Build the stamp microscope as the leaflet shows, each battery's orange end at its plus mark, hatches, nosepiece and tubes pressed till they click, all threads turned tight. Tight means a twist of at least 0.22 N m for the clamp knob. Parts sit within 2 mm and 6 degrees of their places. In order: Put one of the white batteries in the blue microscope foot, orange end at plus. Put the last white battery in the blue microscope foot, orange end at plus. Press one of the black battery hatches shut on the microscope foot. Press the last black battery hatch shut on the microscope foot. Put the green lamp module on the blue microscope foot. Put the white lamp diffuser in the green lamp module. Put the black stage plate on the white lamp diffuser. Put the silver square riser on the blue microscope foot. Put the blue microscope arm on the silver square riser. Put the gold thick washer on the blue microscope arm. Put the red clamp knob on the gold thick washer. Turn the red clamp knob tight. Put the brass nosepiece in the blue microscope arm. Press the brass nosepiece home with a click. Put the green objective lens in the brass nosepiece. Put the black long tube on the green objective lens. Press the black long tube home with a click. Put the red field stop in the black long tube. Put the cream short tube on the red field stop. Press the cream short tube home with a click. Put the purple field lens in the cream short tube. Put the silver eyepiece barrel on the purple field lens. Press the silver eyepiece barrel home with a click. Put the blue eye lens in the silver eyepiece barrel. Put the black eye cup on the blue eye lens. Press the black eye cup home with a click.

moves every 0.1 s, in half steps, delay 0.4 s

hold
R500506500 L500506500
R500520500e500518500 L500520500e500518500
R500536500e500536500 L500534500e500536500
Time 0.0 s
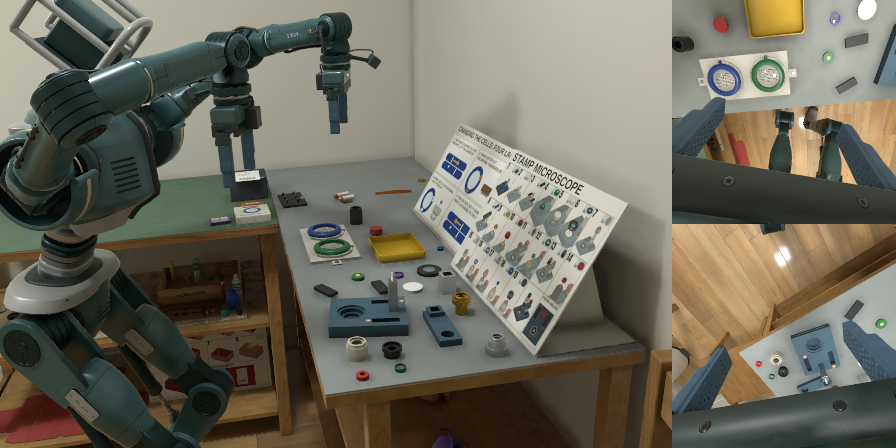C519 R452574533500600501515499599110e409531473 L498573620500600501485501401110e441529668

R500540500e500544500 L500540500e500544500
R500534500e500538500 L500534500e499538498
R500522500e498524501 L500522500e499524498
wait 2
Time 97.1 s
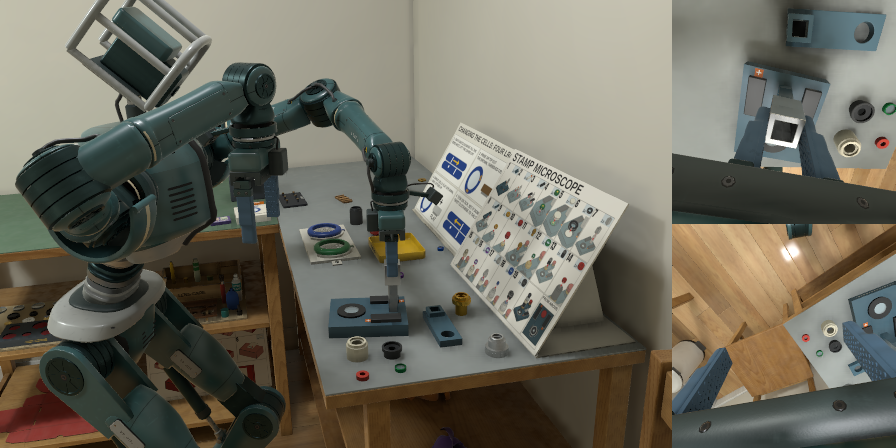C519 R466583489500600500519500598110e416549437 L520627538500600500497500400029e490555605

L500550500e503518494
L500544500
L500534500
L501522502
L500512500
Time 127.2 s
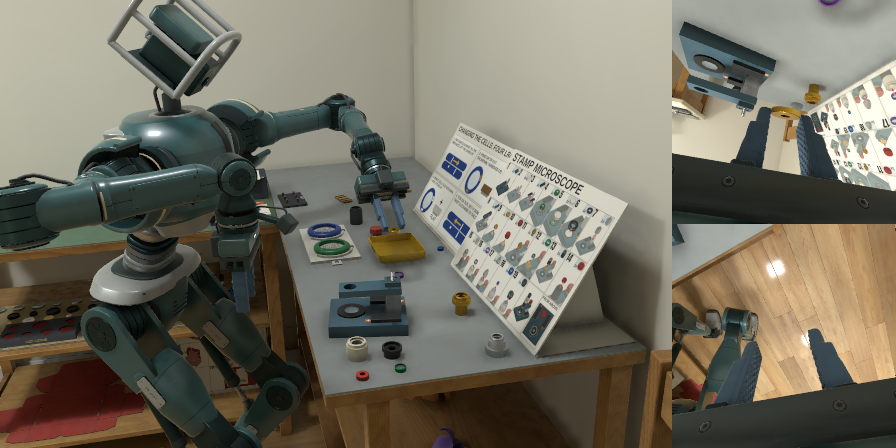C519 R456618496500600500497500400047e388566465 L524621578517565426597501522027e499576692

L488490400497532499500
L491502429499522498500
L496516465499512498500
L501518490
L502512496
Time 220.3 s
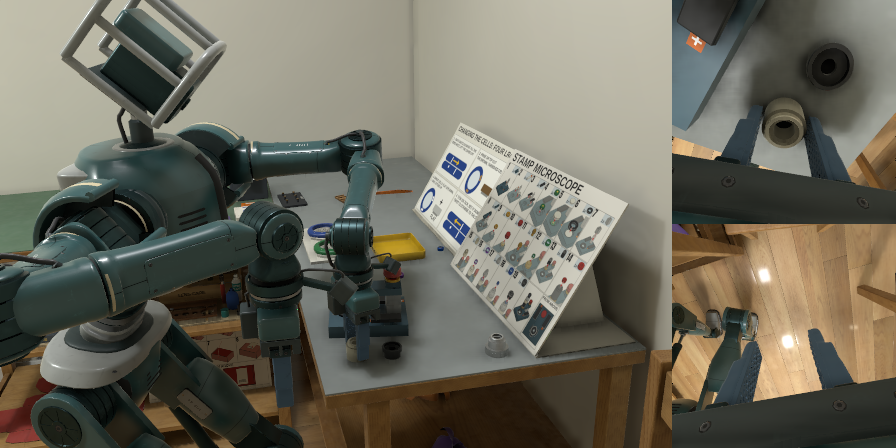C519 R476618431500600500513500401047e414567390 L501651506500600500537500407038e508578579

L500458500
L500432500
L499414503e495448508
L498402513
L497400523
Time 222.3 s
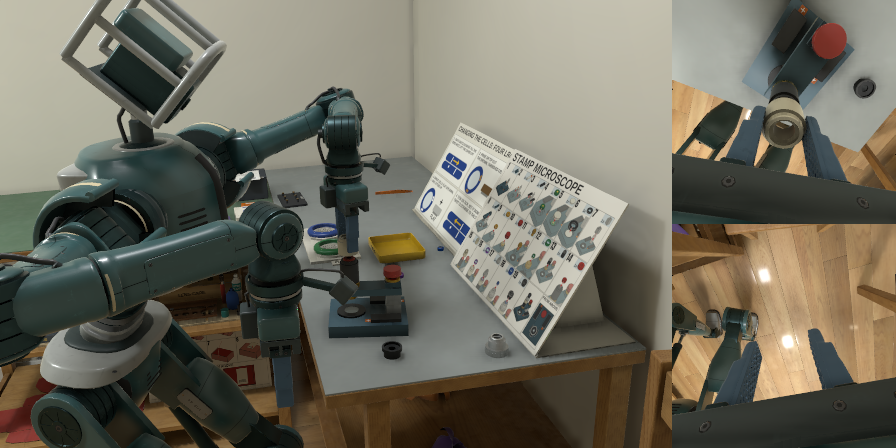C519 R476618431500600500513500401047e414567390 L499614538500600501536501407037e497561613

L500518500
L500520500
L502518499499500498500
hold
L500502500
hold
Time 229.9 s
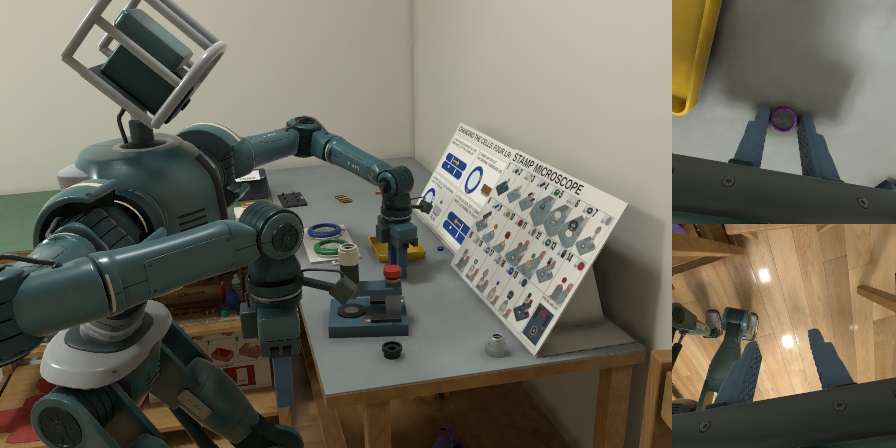C519 R476618431500600500513500401047e414567390 L526652590500600501536501407025e475581642

hold
L500482500
L499460498
L496434493
L492416486e495476503
L485410471e506468494
L478414455
L469424439
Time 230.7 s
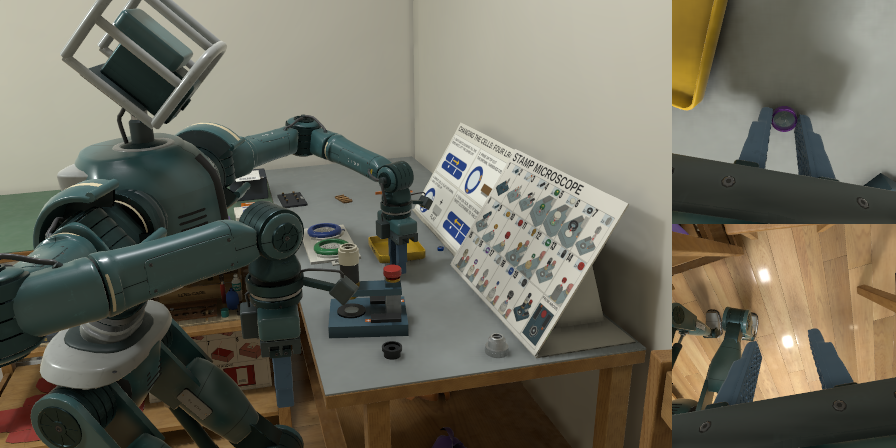C519 R476618431500600500513500401047e414567390 L526648590500600501536501407024e474580643

L463436429
L459450419
L457458416
L456460414
L458462413
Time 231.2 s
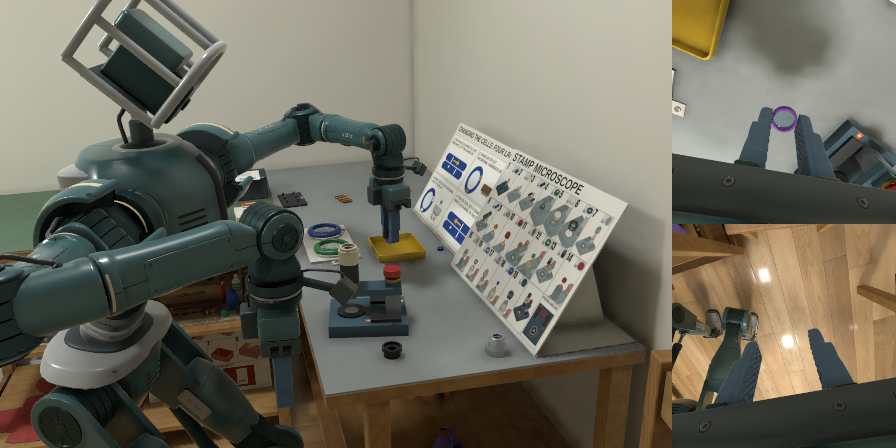C519 R476618431500600500513500401047e414567390 L521626581500600501536500407024e476573641

L458462413e544462441
L456462414e541460436
L457464419e536462435
L462472427
L477492453
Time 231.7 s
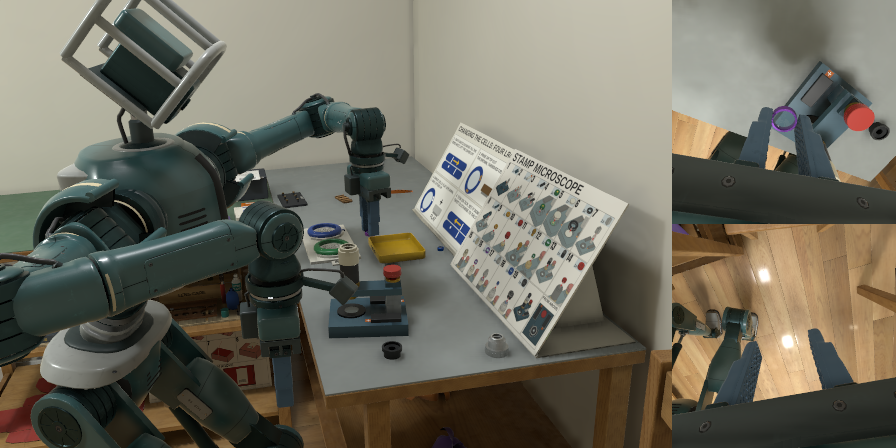C519 R476618431500600500513500401047e414567390 L510614558500600501536501407024e487566630

L490510478
L498514492
L499510498
hold
hold
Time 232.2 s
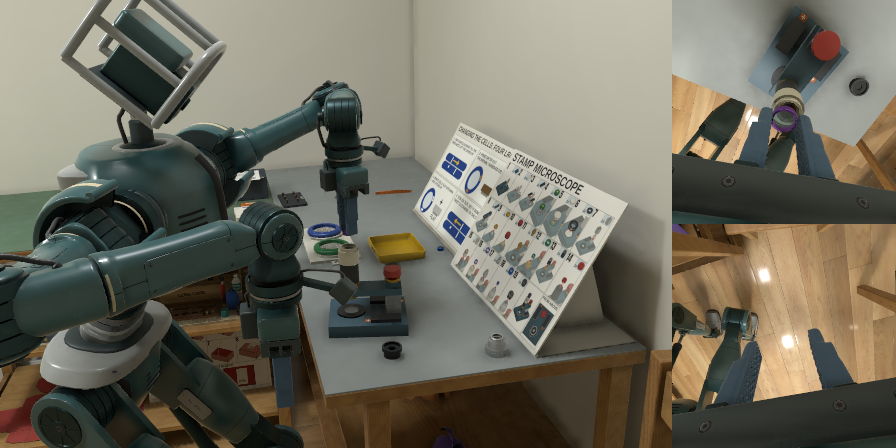C519 R476618431500600500513500401047e414567390 L500606539500600501536501407024e496558614

hold
L502508499
L502518499
L502520499
L500516500
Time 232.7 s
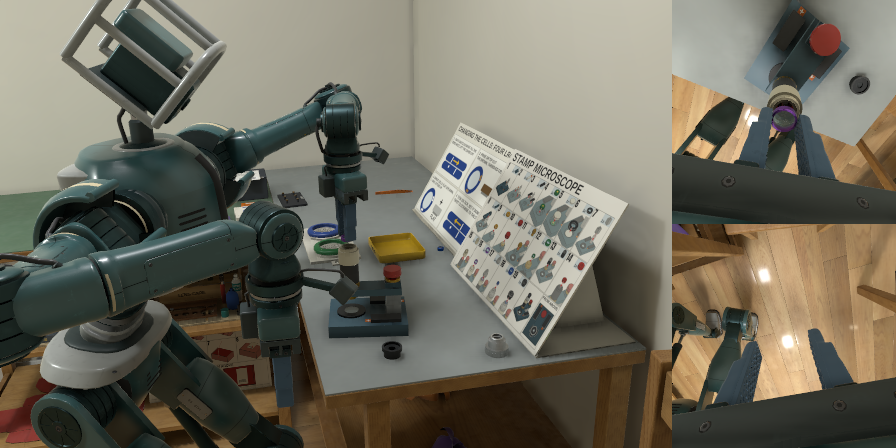C519 R476618431500600500513500401047e414567390 L499608538500600500536500407024e497558613

hold
hold
hold
L500500500500500500510
L500500500500500500506
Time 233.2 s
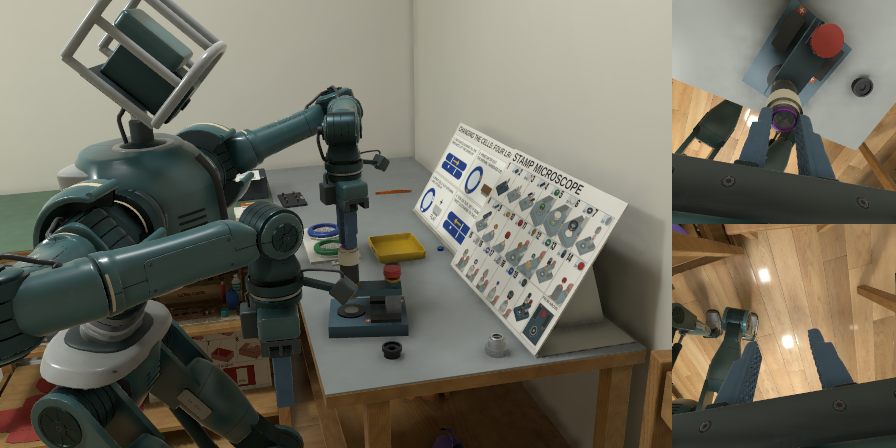C519 R476618431500600500513500401047e414567390 L499612538500600500536500407024e497560613

hold
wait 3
L502482499500500500522
L511468498
L540482493
L571510491
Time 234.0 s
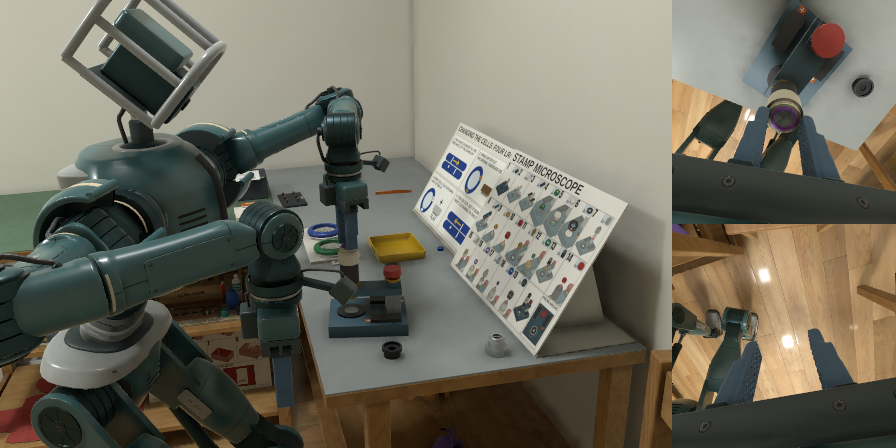C519 R476618431500600500513500401047e414567390 L499612538500600500536500407030e497560613

L590528487e516514476
L594536486e518514471
L594538482
L594540475
L593542464
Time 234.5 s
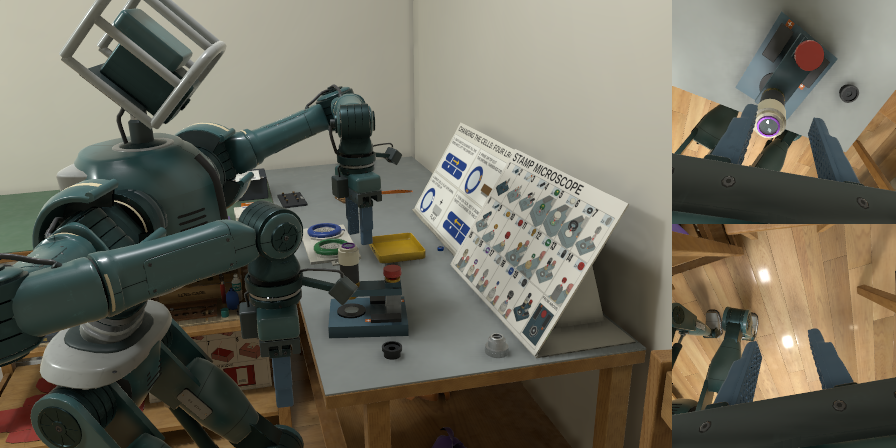C519 R476618431500600500513500401047e414567390 L508610537500600500536500407052e498560611

L586540456
L581540445499500498500
L575540437
L571540431
L567540428499500498500
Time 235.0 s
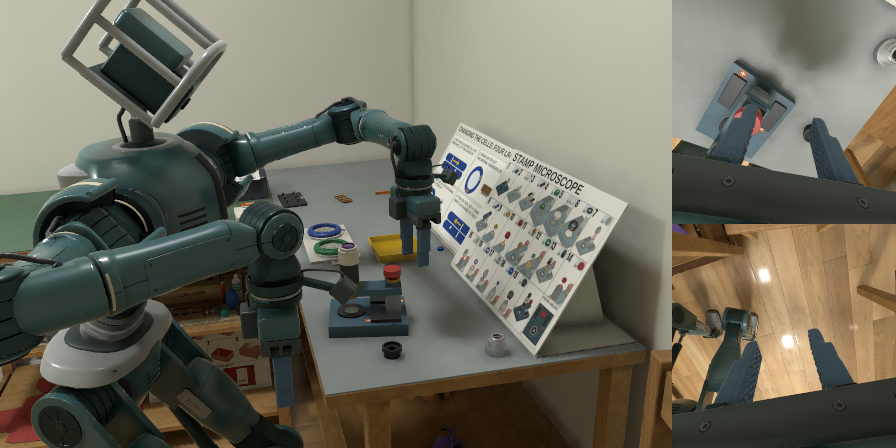C519 R476618431500600500513500401047e414567390 L533620531499600501536501407052e504566600

L558540433
L550542443
L533538462
L515530482
L506520494
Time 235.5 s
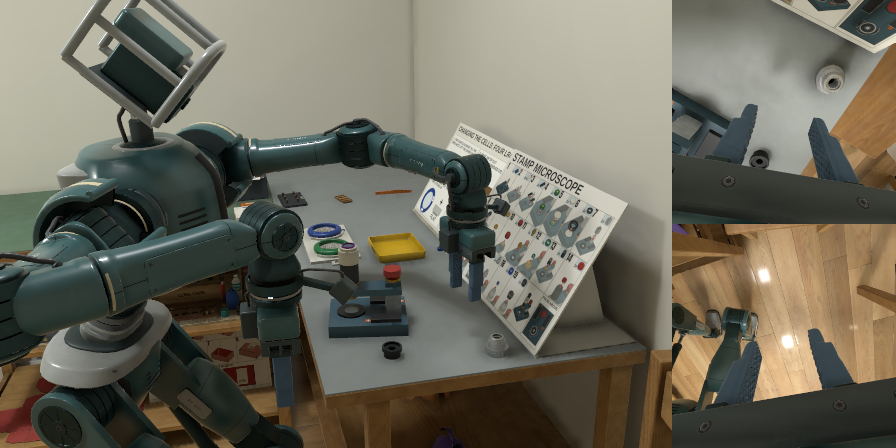C519 R476618431500600500513500401047e414567390 L552630514499600501536501407052e508573574

L503512498
hold
hold
hold
hold
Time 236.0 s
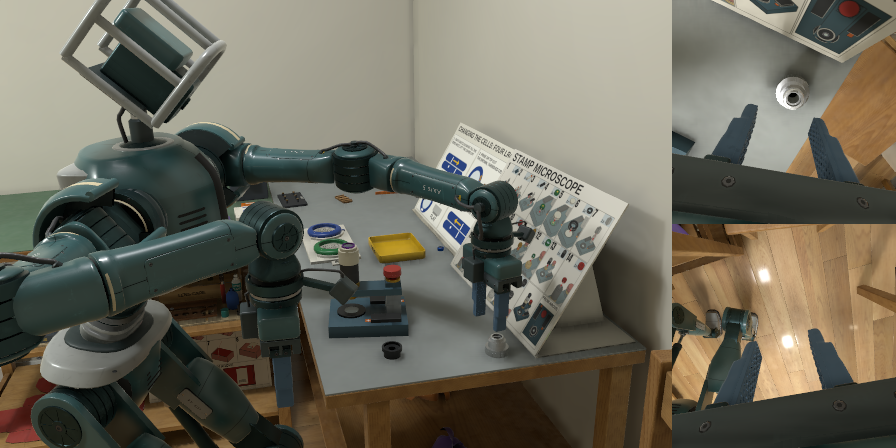C519 R476618431500600500513500401047e414567390 L559639506500600501536501407052e505579557

L509516499
L519532496
L517544497
L509546499
L505540501
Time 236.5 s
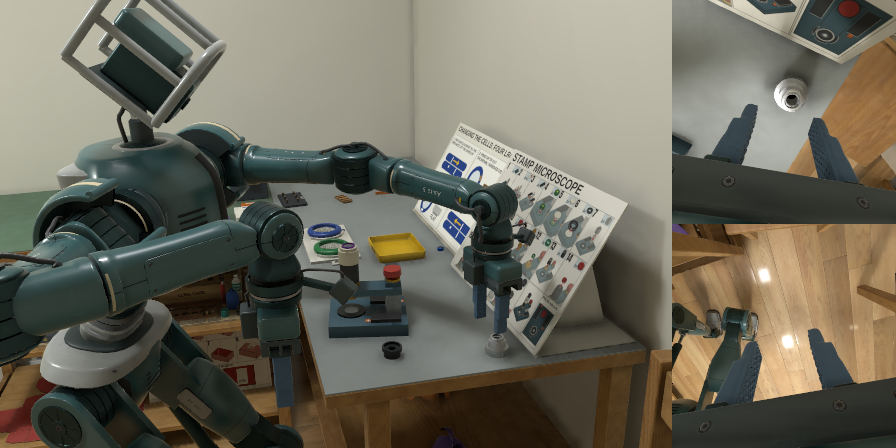C519 R476618431500600500513500401047e414567390 L560640505501600500536500407052e505580557

L502530499500500500500
L501520497
L500512500
hold
hold
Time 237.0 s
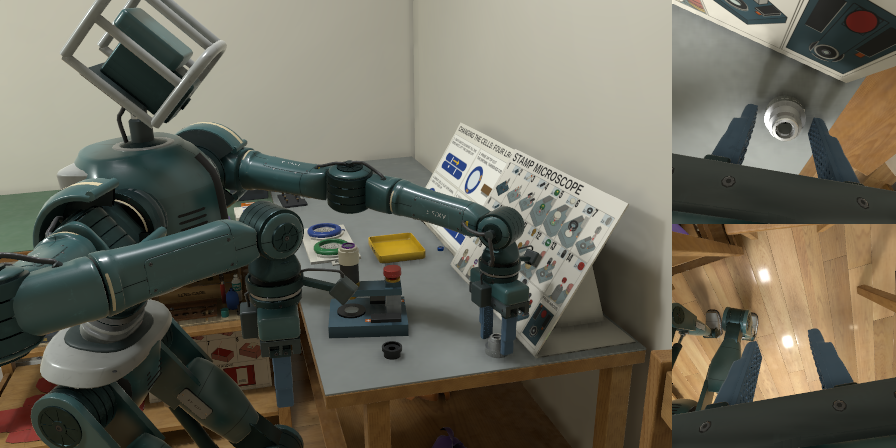C519 R476618431500600500513500401047e414567390 L563650505500600501536500407052e501586548

hold
L500498500500500500478
hold
L500500500
hold
hold
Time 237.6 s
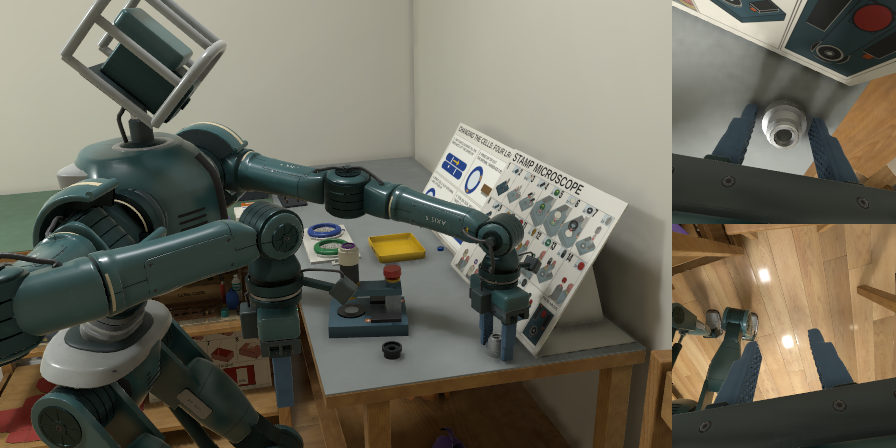C519 R476618431500600500513500401047e414567390 L563653505500600501536500407052e500588546

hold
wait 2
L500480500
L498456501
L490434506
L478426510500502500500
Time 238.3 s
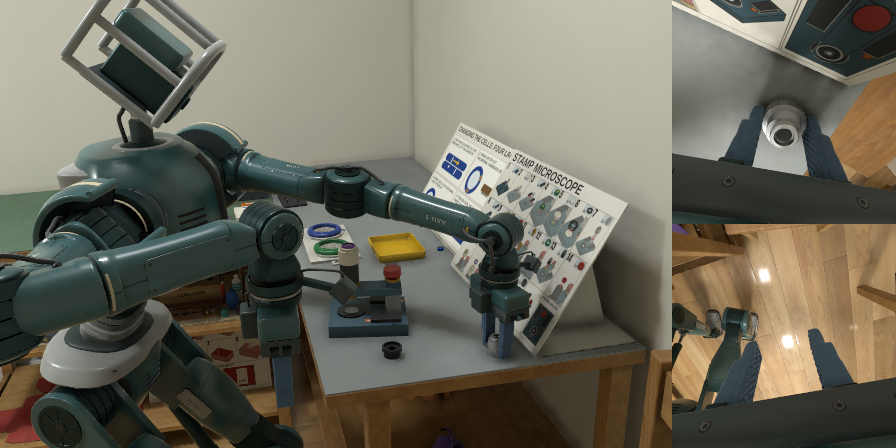C519 R476618431500600500513500401047e414567390 L563652505500600501536500407038e500588546

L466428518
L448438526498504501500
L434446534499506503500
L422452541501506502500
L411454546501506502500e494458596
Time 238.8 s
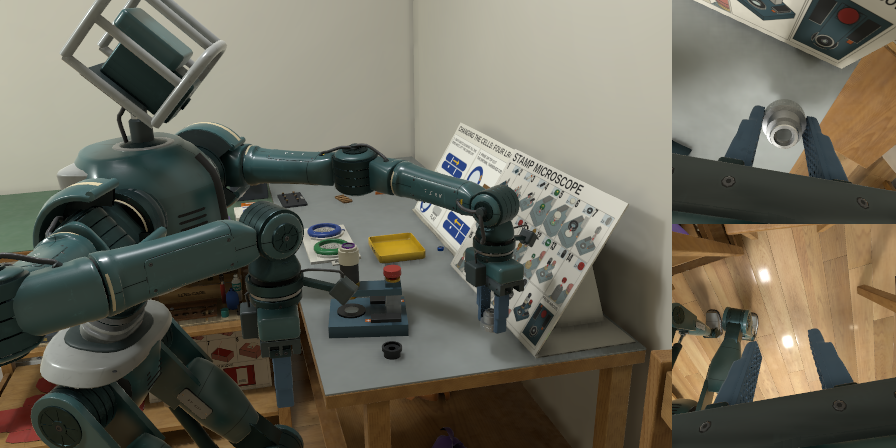C519 R476618431500600500513500401047e414567390 L560638506501600501535500406039e505580556

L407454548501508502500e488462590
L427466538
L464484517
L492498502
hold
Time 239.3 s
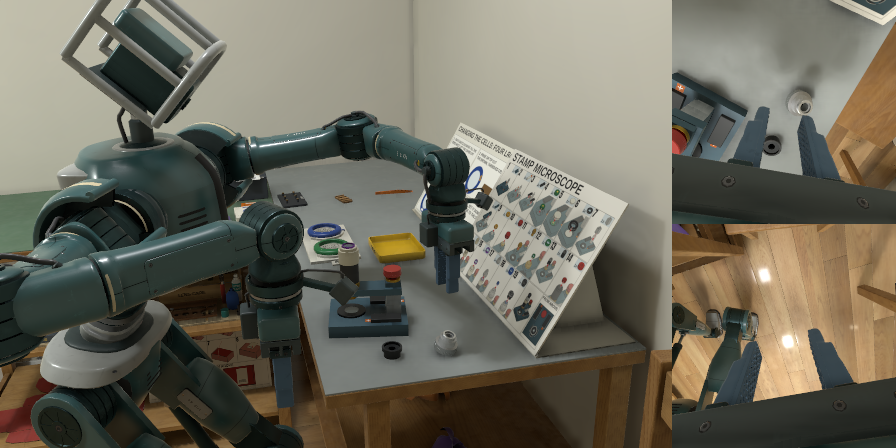C519 R476618431500600500513500401047e414567390 L540625517501600500530500405030e507569582

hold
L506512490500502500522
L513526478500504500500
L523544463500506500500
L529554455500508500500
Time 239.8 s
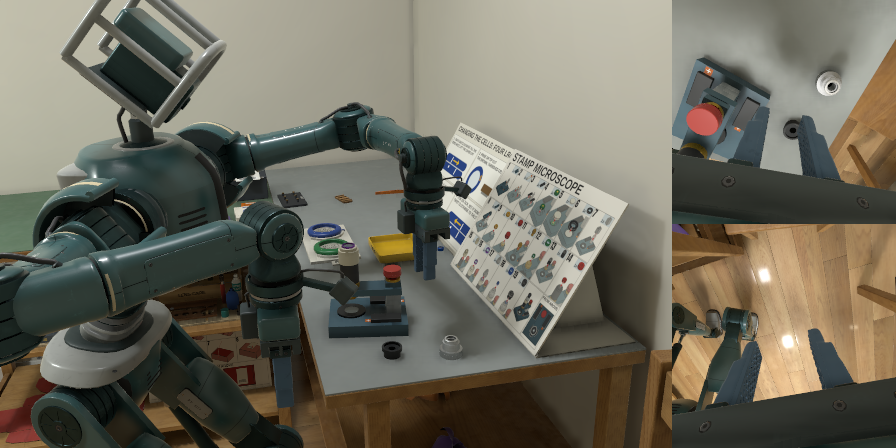C519 R476618431500600500513500401047e414567390 L533621520500600501529501404030e506566590

L532560451500510500500
L528556453500508500500
L521542464499506498500
L513524478499504498500
L507512489
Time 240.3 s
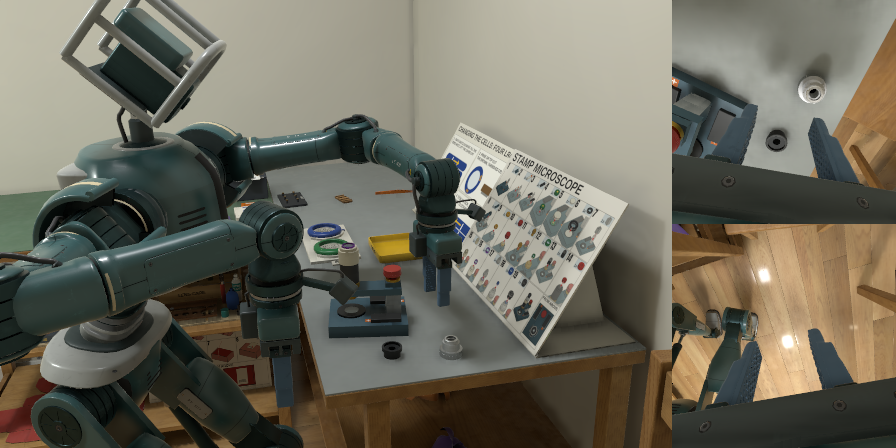C519 R476618431500600500513500401047e414567390 L538631512500600501524501403052e508571582

L504506495
hold
hold
L500500500
hold
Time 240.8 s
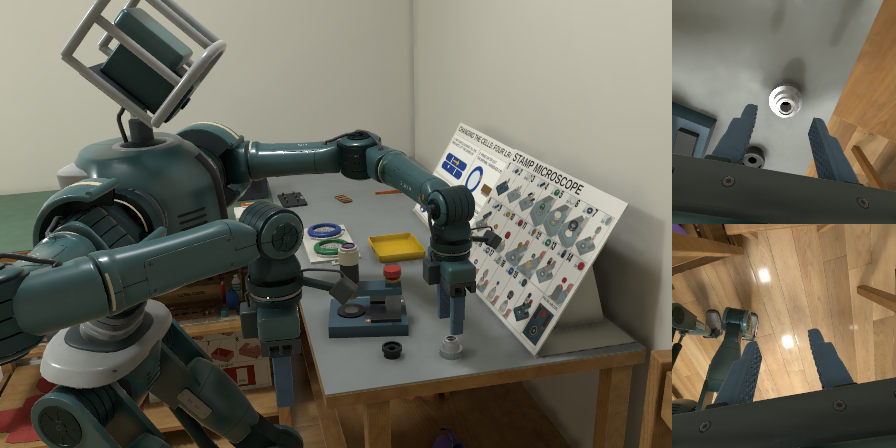C519 R476618431500600500513500401047e414567390 L542639505500600501520501402052e508577571

L500504500
L502518499
L502534499
L502542499
L500544500
L500538500
L500530500
L500518500
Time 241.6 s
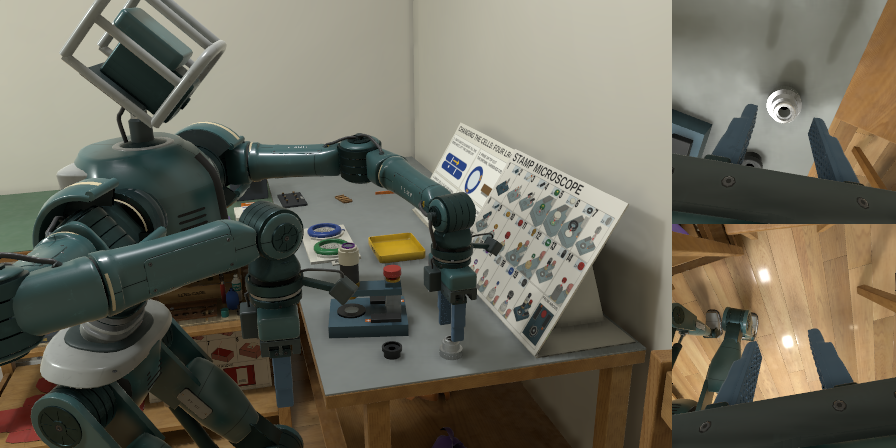C519 R476618431500600500513500401047e414567390 L543643505500600501520501402052e508579571

L500508500
L500502500
L500502500
hold
hold
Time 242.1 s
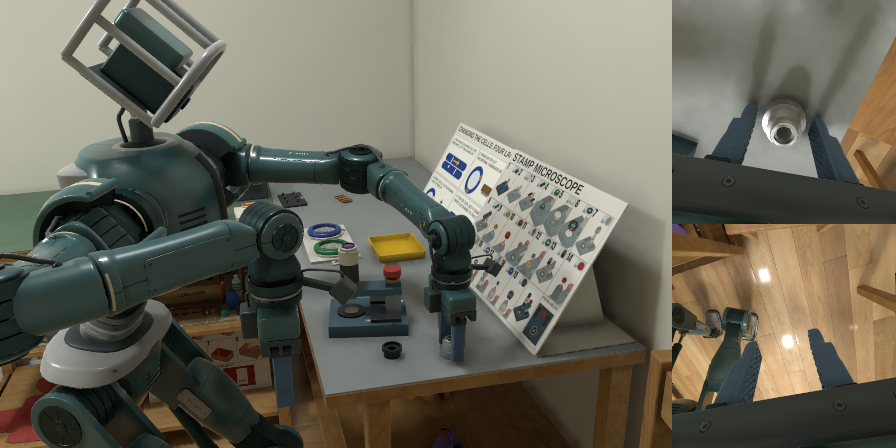C519 R476618431500600500513500401047e414567390 L543652505500600501520501402052e507584570

hold
hold
L500500500498500501478
hold
L500500500
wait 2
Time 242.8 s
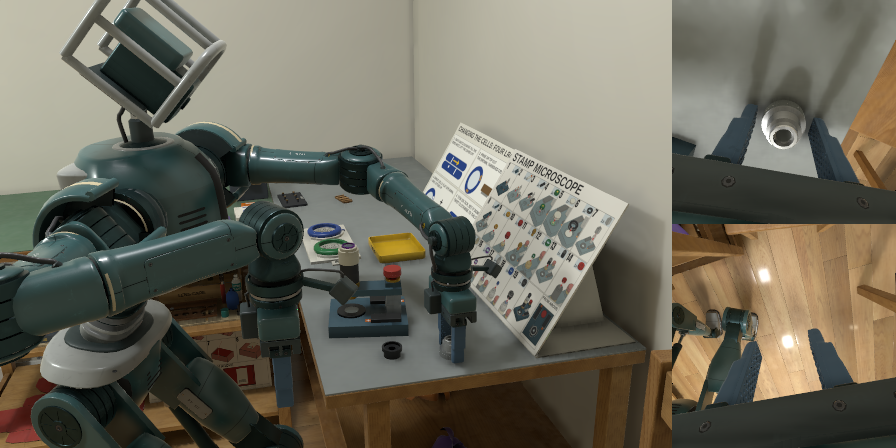C519 R476618431500600500513500401047e414567390 L543653505500600501520501402052e507584570

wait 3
L500482500
L498460501
L489438509
L476426519
L458424532500502500500
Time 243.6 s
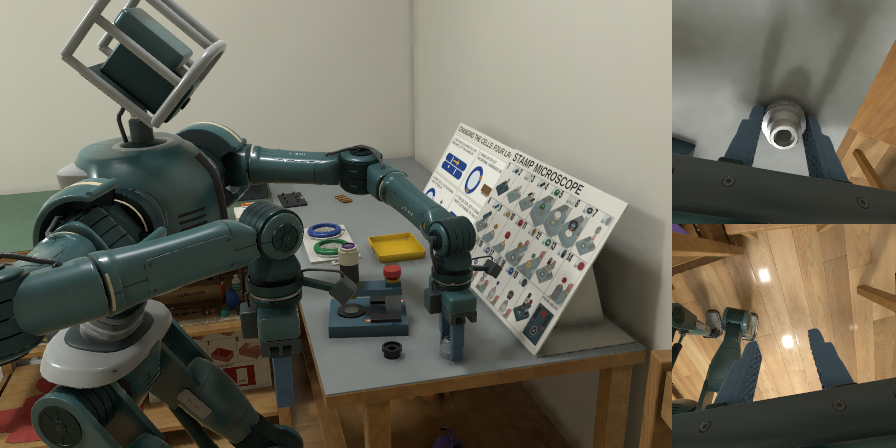C519 R476618431500600500513500401047e414567390 L543653505500600500520500402039e507584570

L444430542
L435436548
L433438549
L436440549e484460560
L436440549
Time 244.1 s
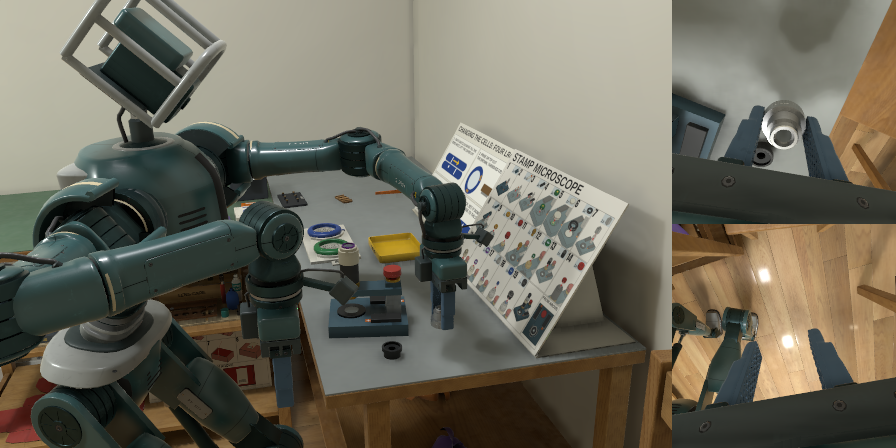C519 R476618431500600500513500401047e414567390 L538637509500600500519500402039e508575578

L433440549
L433438549
L433438549
L435444548
L439464545
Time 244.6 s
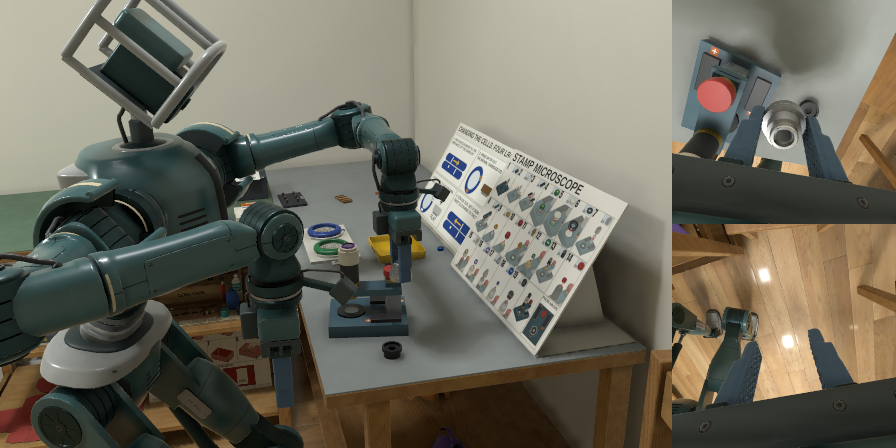C519 R476618431500600500513500401047e414567390 L521620522500600499519499402039e505565596

L447486540
L468508524
L489520509
L498520501
L500510500
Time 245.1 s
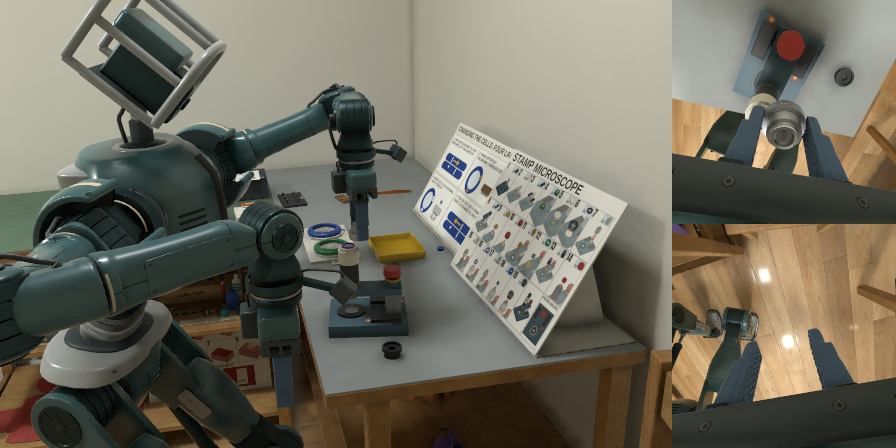C519 R476618431500600500513500401047e414567390 L504606535500600499519499402039e498559610

L500504500
hold
hold
hold
hold
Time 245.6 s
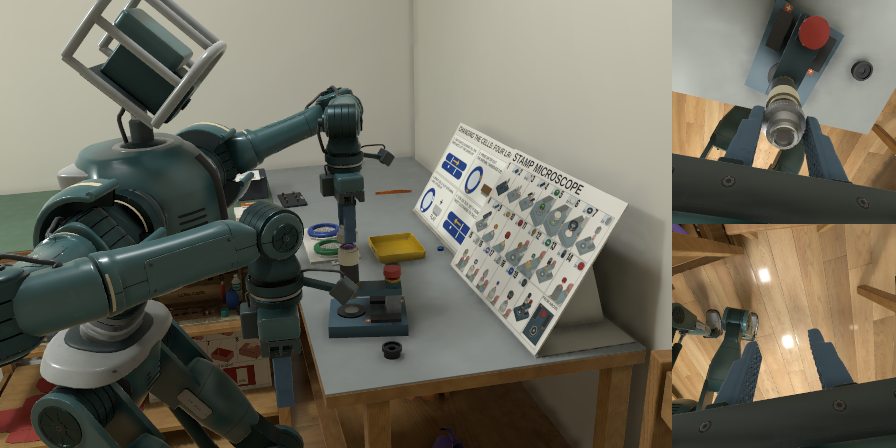C519 R476618431500600500513500401047e414567390 L499609538499600500519500402039e497560613

hold
L501498497
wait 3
L499512503502500499500e500498500
L499524503e501504502
L499526503e501508502
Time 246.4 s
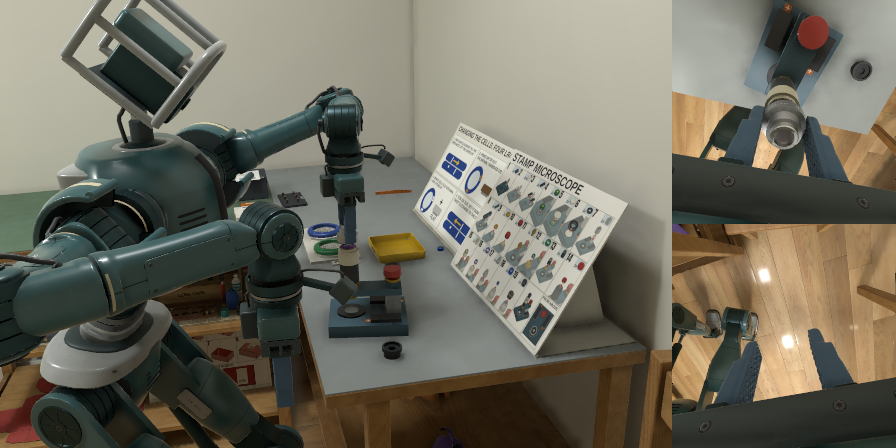C519 R476618431500600500513500401047e414567390 L500609538499600500519500402039e497560613

L500520500
L500516500
L500516500
hold
hold
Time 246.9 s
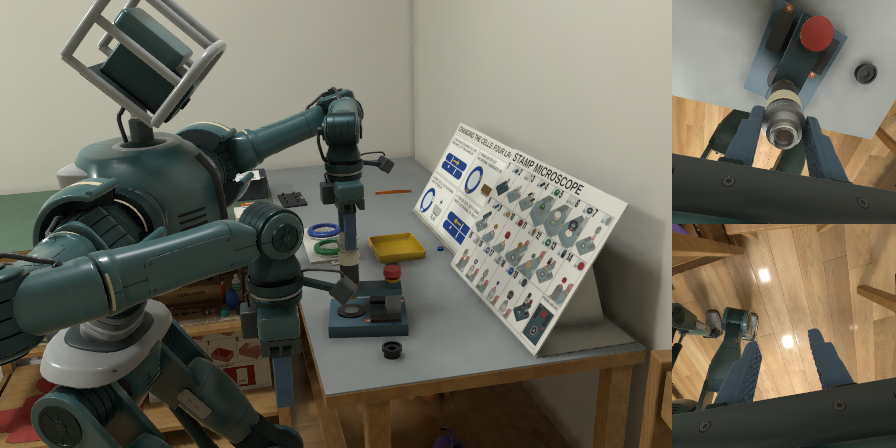C519 R476618431500600500513500401047e414567390 L499612538500600500519500402039e498561613

L500512500501500502510
L500512500501500502506
hold
hold
hold
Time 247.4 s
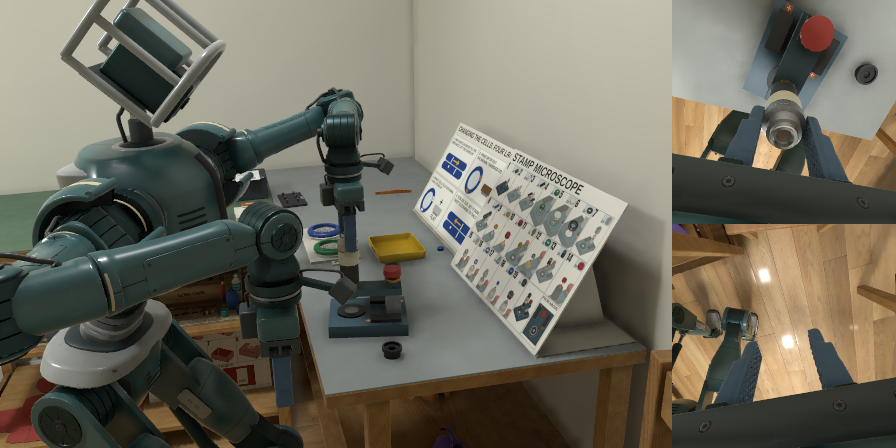C519 R476618431500600500513500401047e414567390 L499613538500600500519500402039e498561613

hold
hold
hold
hold
hold
L500480500
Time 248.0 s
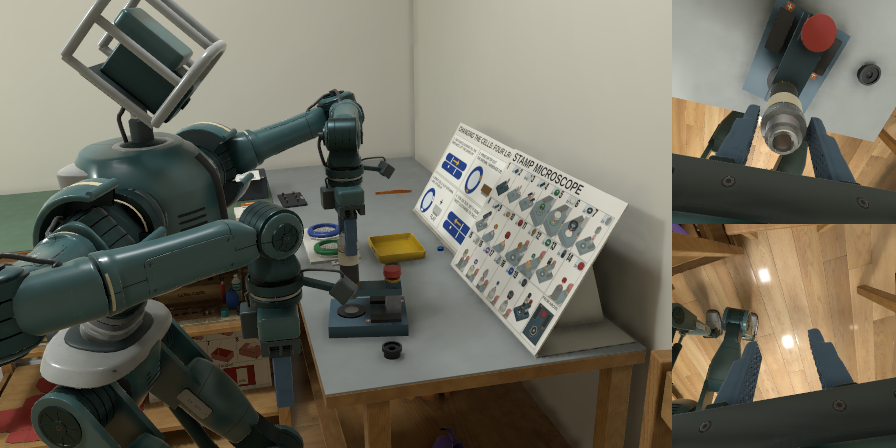C519 R476618431500600500513500401047e414567390 L499614538500600501519501402045e498562613

L500462500
L500454500
L498458501
L497472499
hold
hold
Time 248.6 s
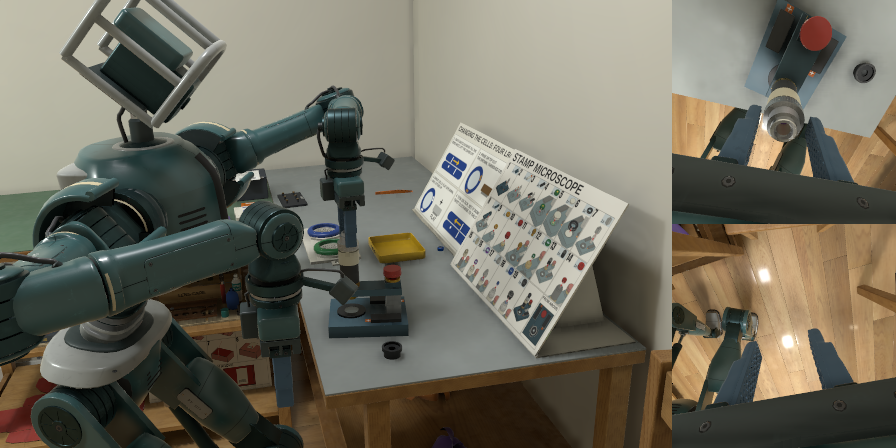C519 R476618431500600500513500401047e414567390 L500609538500600501519501402045e497560613

hold
hold
L500500500500500500468
hold
hold
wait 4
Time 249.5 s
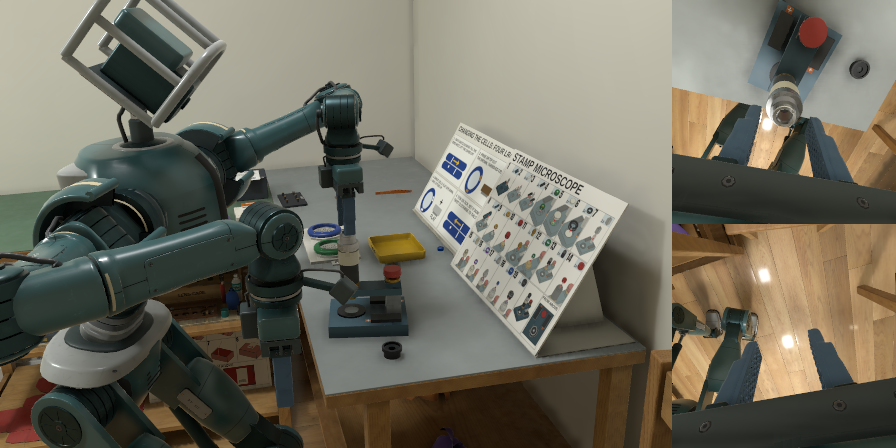C519 R476618431500600500513500401047e414567390 L499604538500600501519501402045e497558613

hold
L500502500
L502512499
L502522499
L502526499
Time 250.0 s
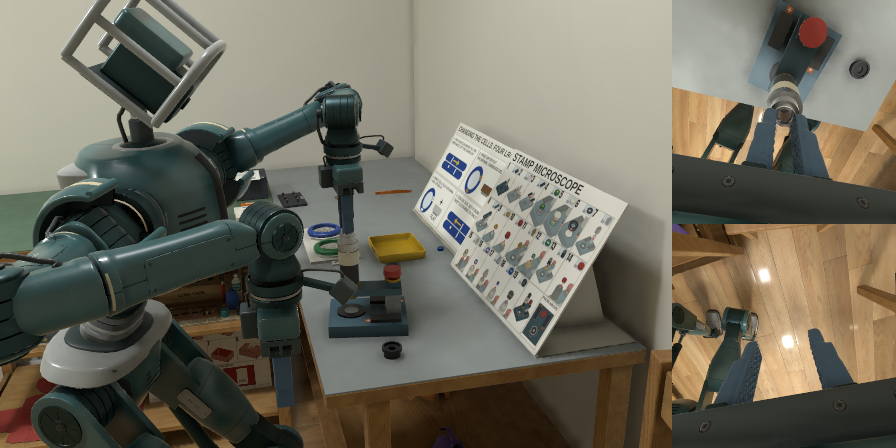C519 R476618431500600500513500401047e414567390 L499604538500600501519501402013e497558613

L501532502
L501530502
hold
hold
L501510502499502503515
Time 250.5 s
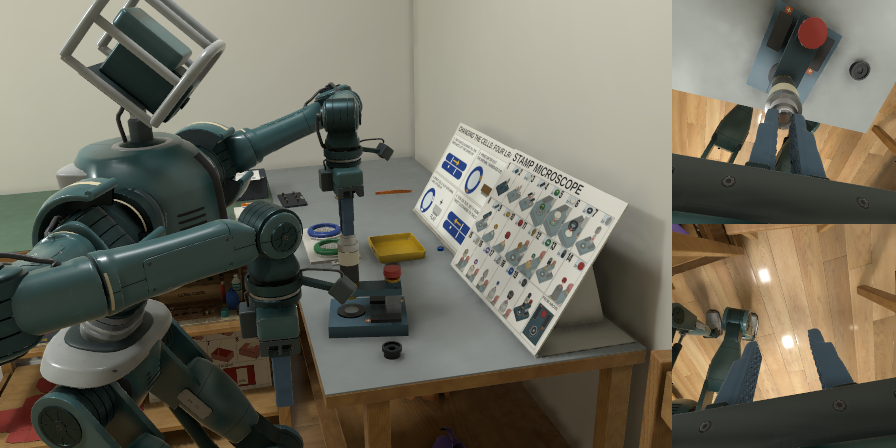C519 R476618431500600500513500401047e414566390 L499606538500600501519500402013e497559613

L503492505e495492503
L513478522500500500500
L525472543501498497500
L539496565500500496500
L549526580501500495500
L551540586502500496500
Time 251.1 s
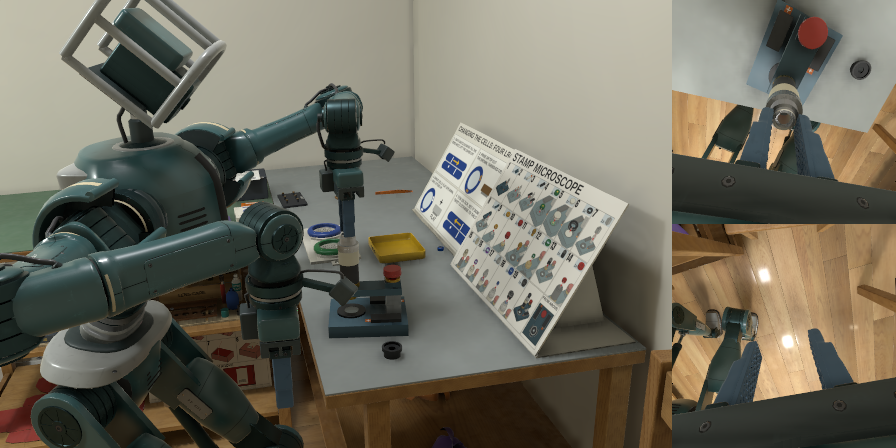C519 R477618431500600500513500401047e414567390 L500606538499600500519500402027e497559613

L551540586501500495500e457530558
L552540585501500495500e455526554
L552540585501500495500
L551540586501500495500
L551540586501500495500
